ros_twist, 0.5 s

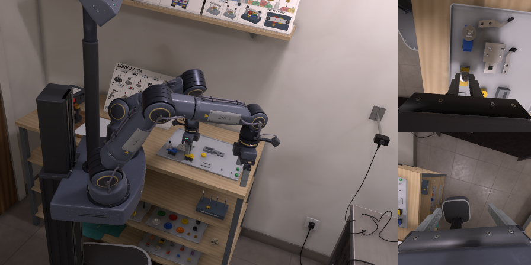R 528 -190 359, 0 0 -100, 0 -100 0, 110. L 366 346 58, -1 0 -100, 35 94 0, 20. Base. Camera 272 -1218 1136, 7 85 -52, 99 -1 13

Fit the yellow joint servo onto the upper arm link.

right_twist: {linear: {x: 0.000, y: 0.000, z: 0.000}, angular: {x: 0.00, y: 0.00, z: 0.00}}
right_gripper: {position: 0.110}
left_twist: {linear: {x: -0.001, y: 0.001, z: 0.000}, angular: {x: -0.01, y: -0.01, z: 0.00}}
left_gripper: {position: 0.000}
cmd_vel: {linear: {x: 0.000, y: 0.000}, angular: {z: 0.000}}
